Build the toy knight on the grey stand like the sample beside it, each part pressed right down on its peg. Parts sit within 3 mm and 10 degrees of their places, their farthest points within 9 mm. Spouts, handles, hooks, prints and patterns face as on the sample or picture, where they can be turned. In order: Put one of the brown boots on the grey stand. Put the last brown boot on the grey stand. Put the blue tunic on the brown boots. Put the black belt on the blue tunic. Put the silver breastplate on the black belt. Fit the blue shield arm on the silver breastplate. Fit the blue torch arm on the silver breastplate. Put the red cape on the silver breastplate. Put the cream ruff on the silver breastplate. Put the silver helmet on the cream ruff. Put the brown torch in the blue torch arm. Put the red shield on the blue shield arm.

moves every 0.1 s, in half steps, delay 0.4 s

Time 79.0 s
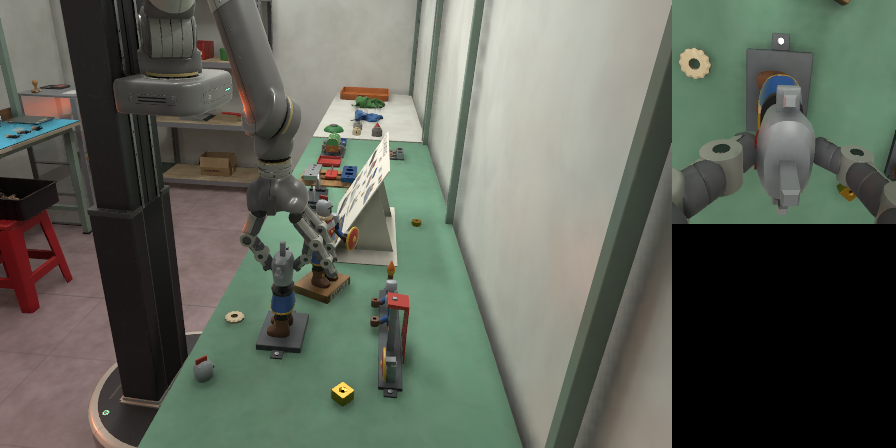C524 R477613459506600500600494492034t500471675i530594676m500528677r470598675e434460494

R500504500
hold
hold
R500506500
R500512500
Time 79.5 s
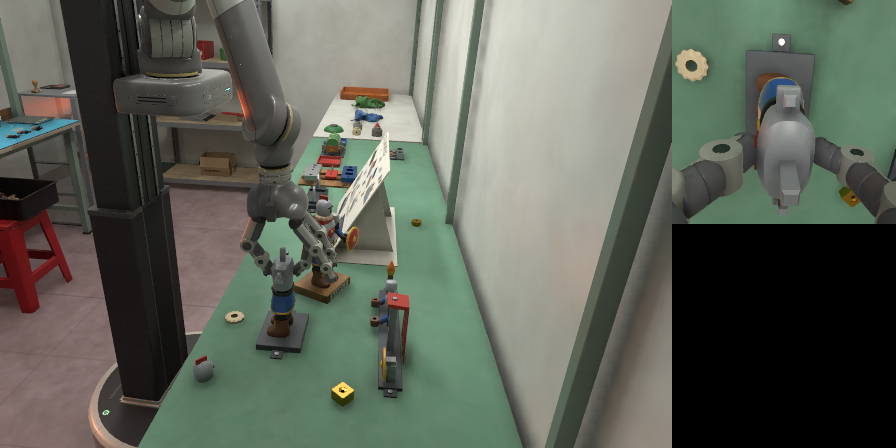C524 R477615459506600500600494492034t500471675i530594676m500528677r470598675e435461494

R500516500
R500520500
R500526500
R500530500
hold
R503526501
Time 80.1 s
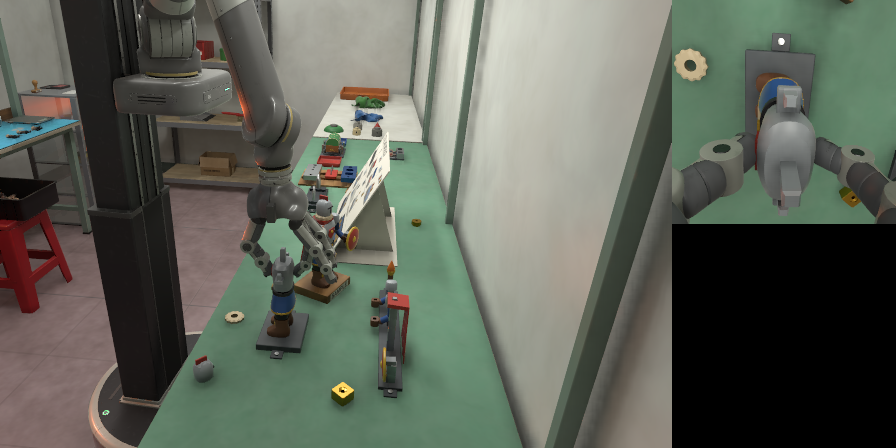C524 R476616459506600499600494492033t500472675i530594676m500528677r470598675e436462493

R503520501
R501514502
R500508500
R500504500
R501502502
hold
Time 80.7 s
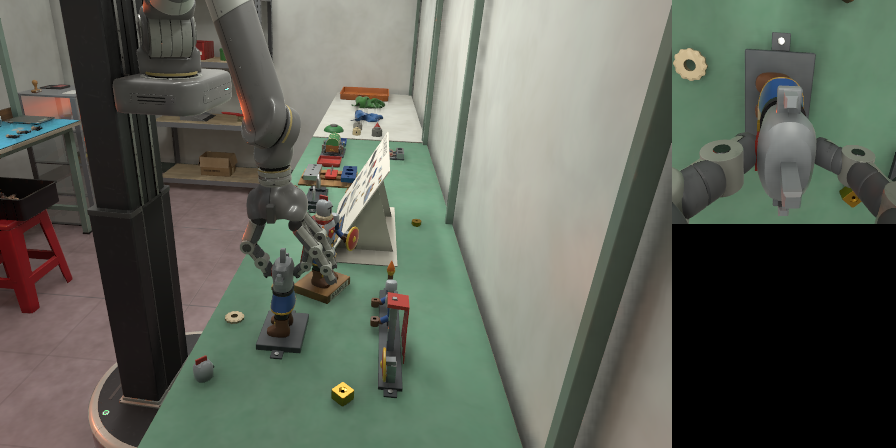C524 R476616459506600499600494492033t500472674i530594676m500528677r470598675e436462493

hold
R500502500t500519494m500470489
R500500500t500500499m500499500
Rt500499500m500501500
R500500500t500498500m500502500
Rt500497500m500502500
Rt500492500i500509496m500506500r500508496
Rt500491500i500516492m500507500r500515491
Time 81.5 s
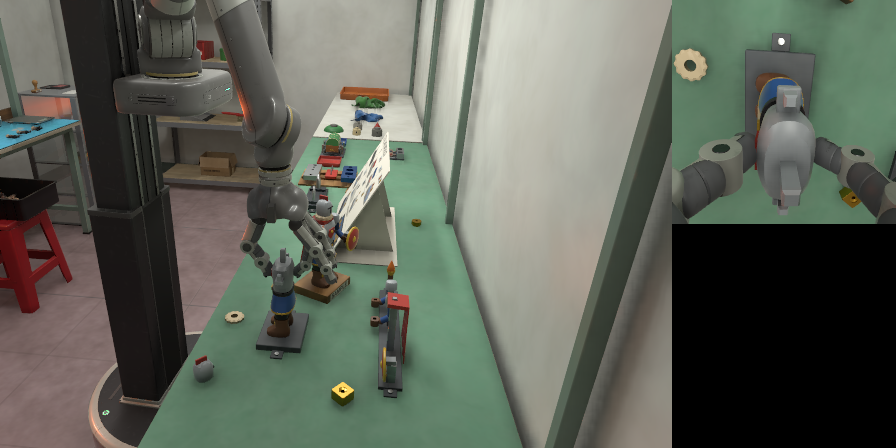C524 R477616459506600499600494492038t500469675i530594676m500530678r470598675e435462493

Rt500493501i500521488r500516490
Rt500497501i500519487m500502500r500513491
Ri500514490r500512491
R500498500i500510492r500510491
R500488500r500508493
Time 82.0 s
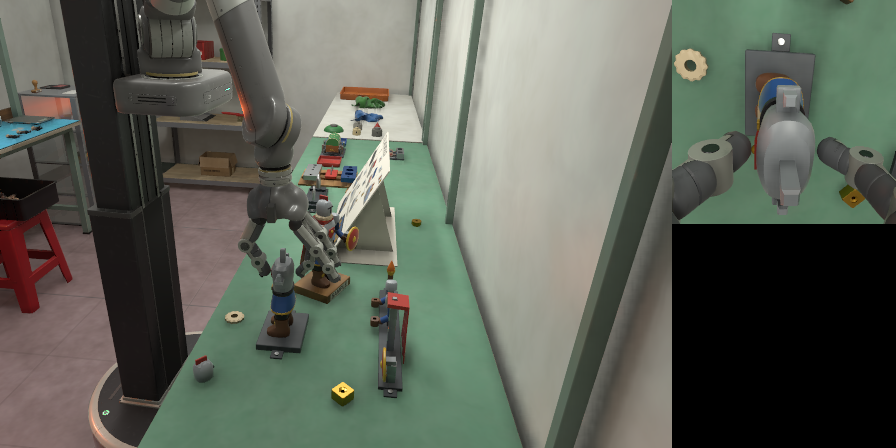C524 R477616459506600500600494492053t500461675i530608669m500537678r470610669e435462493

R501472502
R501452502
R501436502
R513426501
R528428502
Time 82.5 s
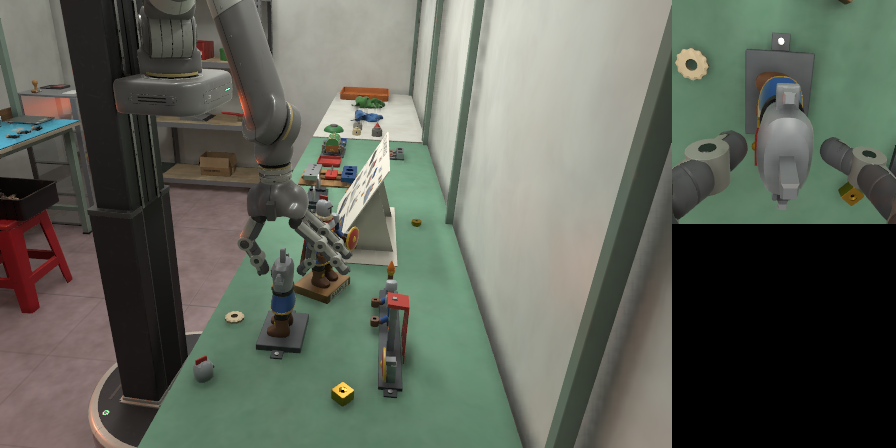C524 R477613459506600499600494493054t500460676i530624658m500538678r470624658e434459495

R553448507503500501500e504486517
R576474509504502499500
R593498509504502499500
R604514511504502499500
R610520512503502498500
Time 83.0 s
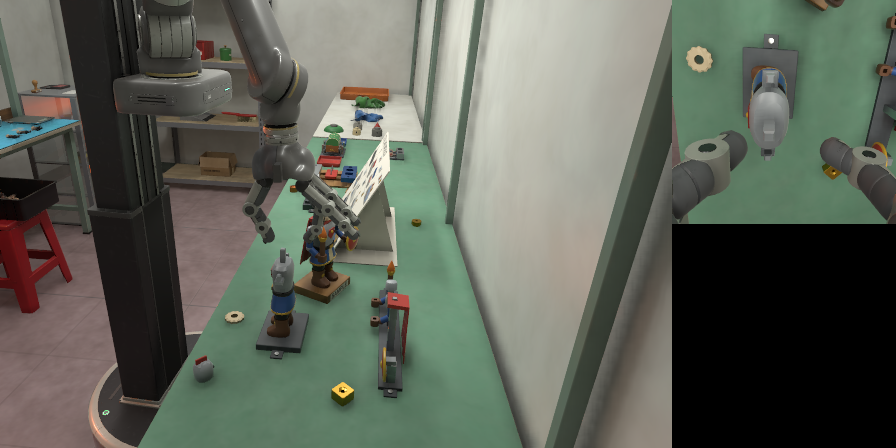C524 R483595460506600500600494492054t500460676i530624657m500538678r470625657e431450502

R608524513503502498500
R606530513503502498500
R600540512502502496500
R582558510502502496500
R558574507
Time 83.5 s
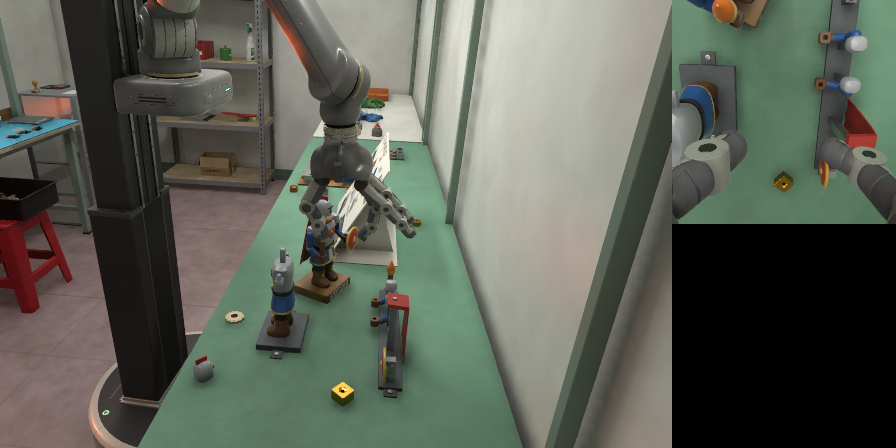C524 R515599464507600504599494490054t500460676i530624657m500538678r470625657e447461501

R534578504501500497500
R517570500
R506550498
R502532499
R497516499
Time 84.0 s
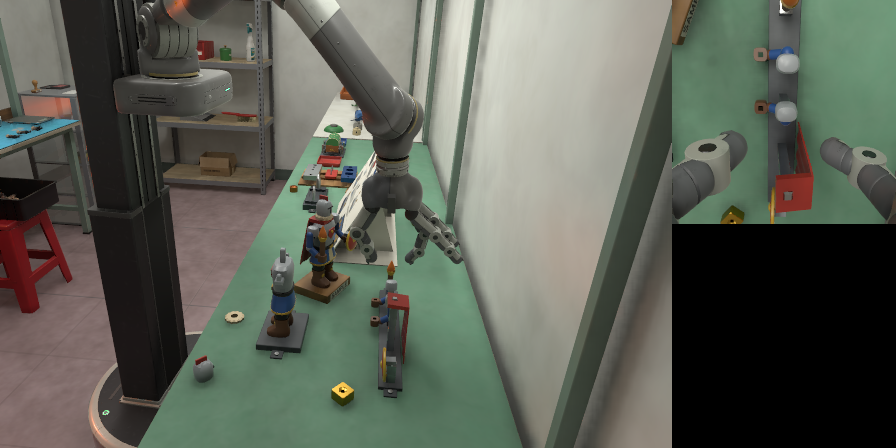C524 R532617466507599507599493489054t500460676i530624657m500538678r470625657e461482499

hold
hold
R500498500
R500502500t500504500m500496500
R501512502t500505500m500495500
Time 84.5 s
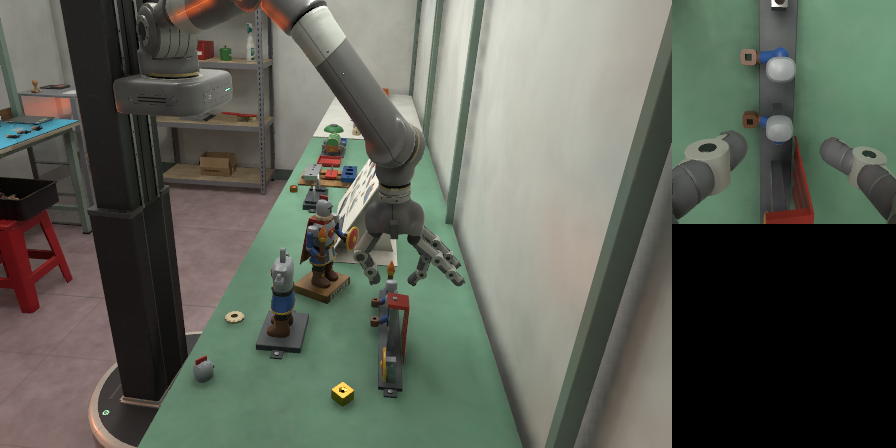C524 R532623466508599506599492489054t500460676i530624657m500538678r470625657e463488498

R501526502500498500500t500501500m500499500
R500540500t500508498i500498502m500489497r500497502
R500548500t500502500i500501500m500499500r500501500
R498542501t500507498i500498502m500490498r500498502
R500526500t500499501i500501499m500503502r500502499
R500512500m500503501
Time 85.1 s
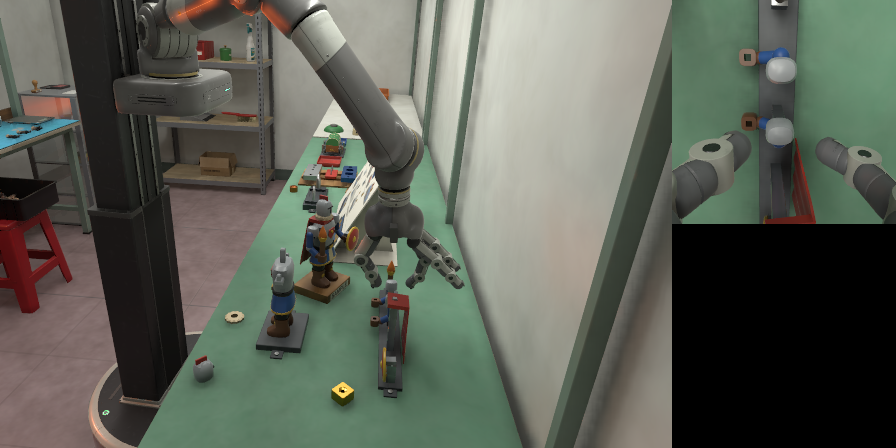C524 R533627466508599506599492489047t500463676i530624657m500534678r470625657e464492498

Ri500503497
hold
Rt500499500
Rt500505500i500503497m500496500
hold
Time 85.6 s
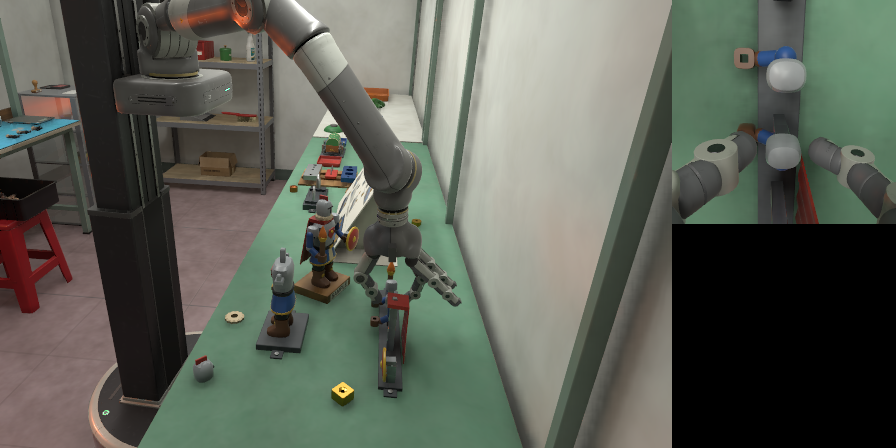C524 R532635466508599506599492489041t500466676i530622660m500531678r470625657e465497497

Rt500505500m500495500
Rt500505500m500495500
Rt500505500m500496500
Rt500505500m500496500
Rt500505500m500496500
Rt500505500m500496500
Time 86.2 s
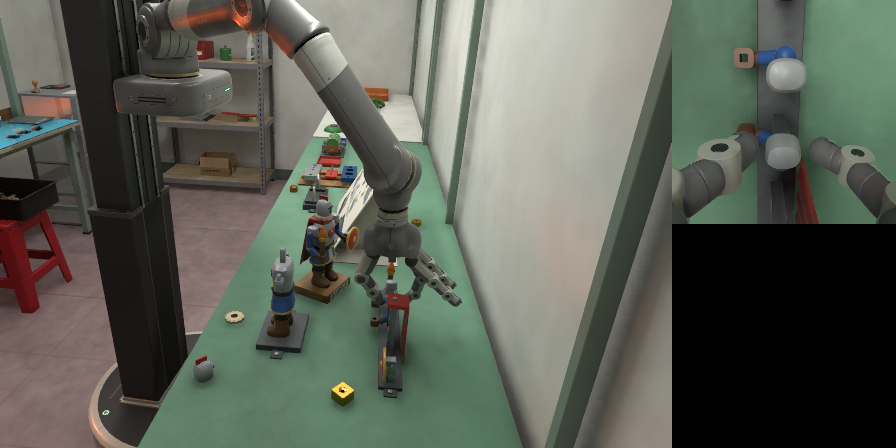C524 R533635466508599506599492489034t500470676i530621660m500528678r470625657e465497497

Rt500501500m500496500
Rm500499500
Rt500514494i500502498m500480492r500498502
Rt500528487i500498501m500461480r500495505
Rt500538480i500494504m500449467r500491507
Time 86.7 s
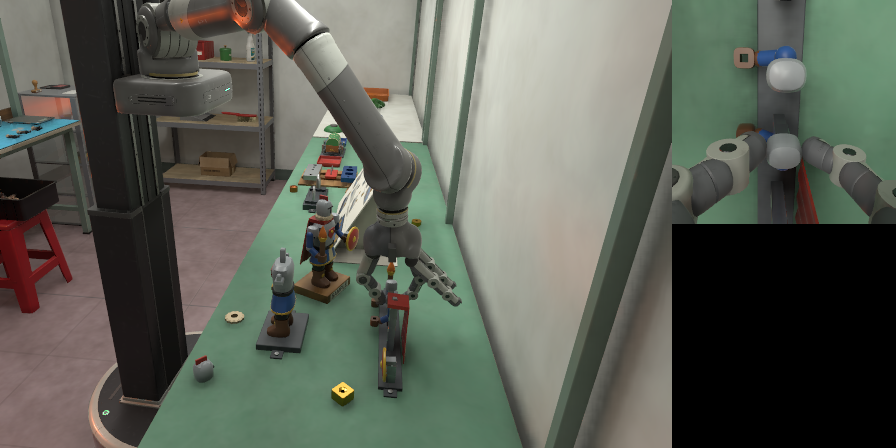C524 R532635466508599506599492489023t500476676i530621660m500523678r470625657e465497497

Ri500493505r500491507
Ri500495504r500492506
Ri500498501r500492506
Rr500492505
R500498500i500499500r500492505
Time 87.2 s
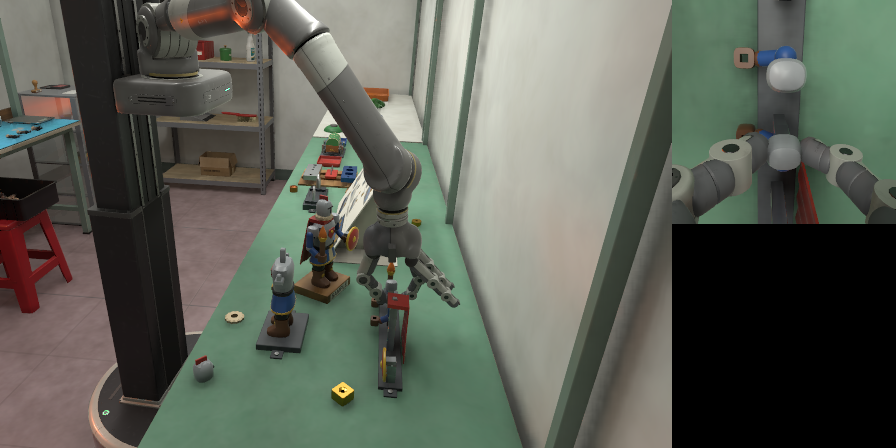C524 R532635466508599506599492489018t500478675i530613666m500520677r470618663e465497497

R500490500i500495503r500492505
R500478500i500493504r500492505
R501462502
R501448502
R499426498i500496502
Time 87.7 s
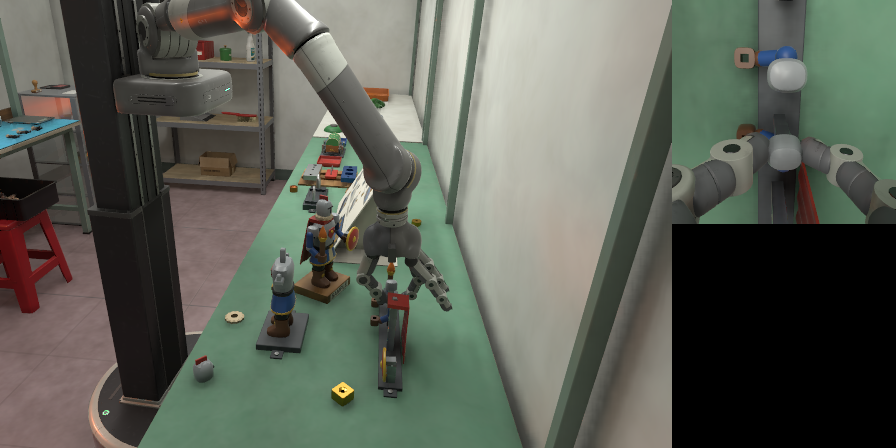C524 R532634466508599506599492489018t500479675i530608670m500520677r470606670e465496497

R494406499
R479392495
R460394488i500497501
R435408479498500501500
R413426472497500502500e431424498
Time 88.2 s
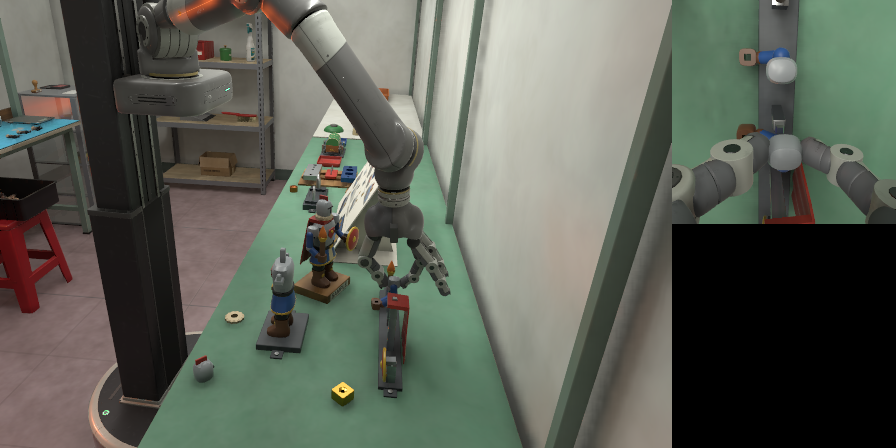C524 R533619466509599506599492490018t500479675i530601674m500520677r470600675e462483499

R399442469497498502500i500497501e427434496
R391456465
R389468464498500501500
R389476464497500502500
R393492467497500502500
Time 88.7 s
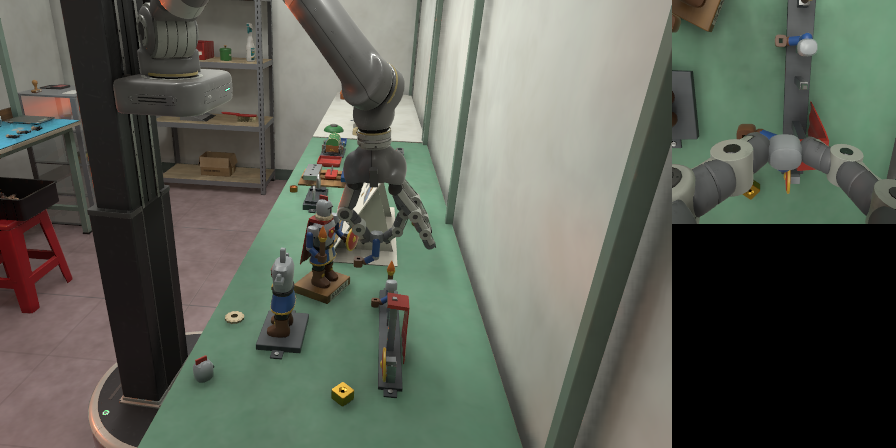C524 R513593460509600503599492490018t500479675i530596675m500520677r470600675e445460501

R399512469497500502500
R423536475
R447554483
R473566492498500501500
R491568497
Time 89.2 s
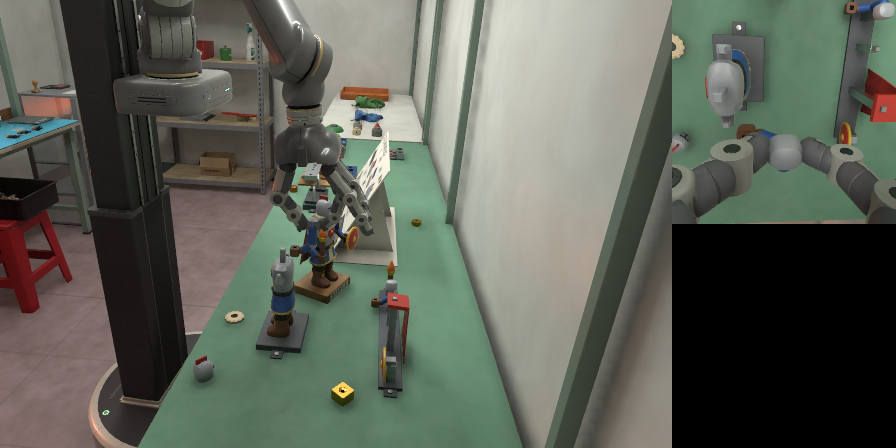C524 R486588451508600500599492491018t500479675i530595676m500520677r470600675e428450500

R500556500
R503536501
R500516500
R498504501
hold
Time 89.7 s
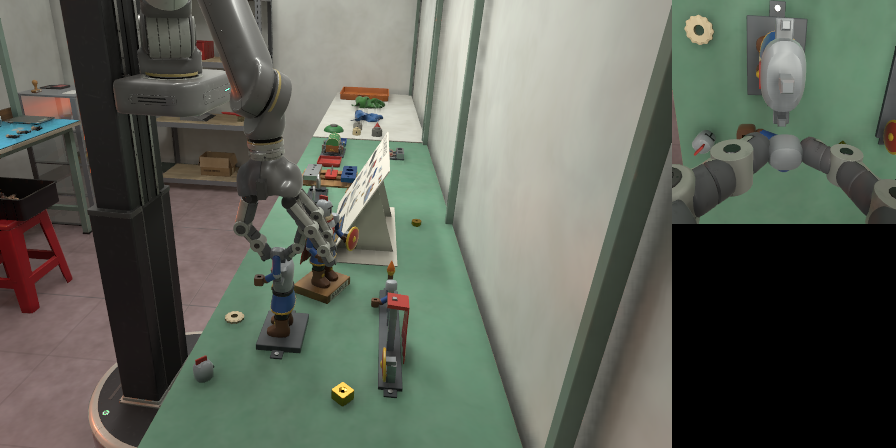C524 R475604448508600499599492491018t500479675i530595676m500520677r470599675e428458492

hold
hold
R501504502
R501506502
R501508502
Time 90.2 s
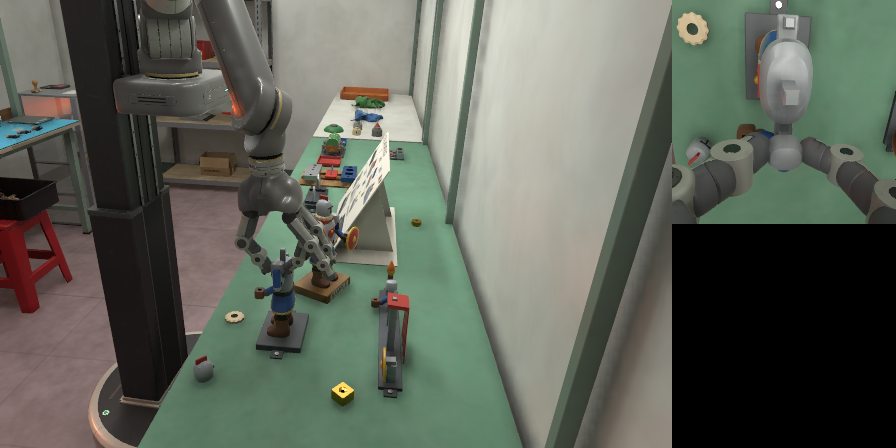C524 R475608448508600499599492491018t500479675i530595676m500520677r470599675e429460492

R501510502
R500510500
R500508500
R500508500
R500508500
R500510500
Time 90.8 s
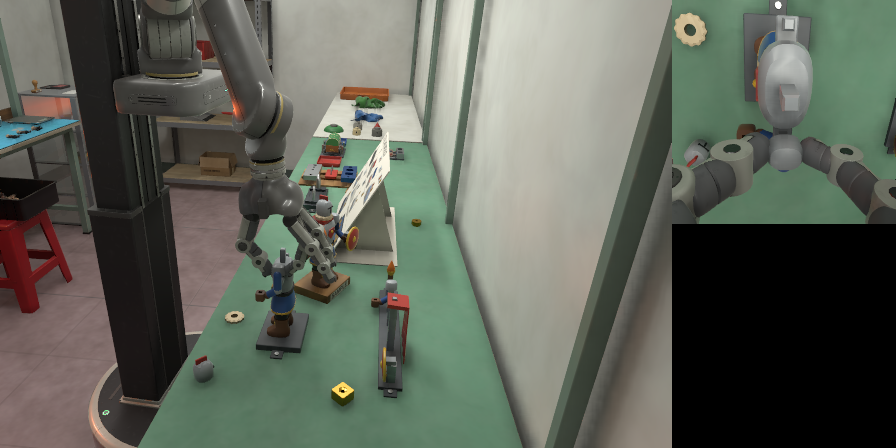C524 R476610448508600499599492491018t500479675i530595676m500520677r470599675e430461491

R500510500
hold
hold
hold
R501504502
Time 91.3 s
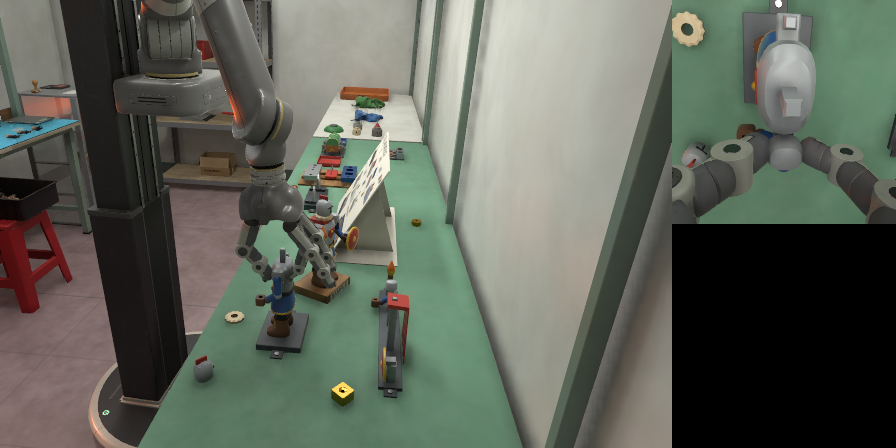C524 R476612448508600499599492491018t500479675i530595676m500520677r470599675e430463490

R501510504
R501514504500498500500
R502520506t500534482m500449467
R502524506
R501528509
hold
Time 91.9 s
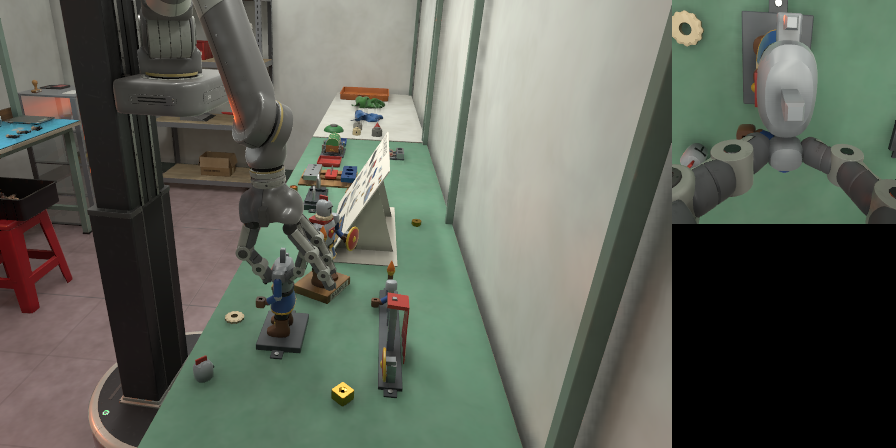C524 R476613448508600498599492492018t500479674i530595676m500521677r470599675e431463490

hold
R502520506m500449469
R502514506
R501508504
R501504502
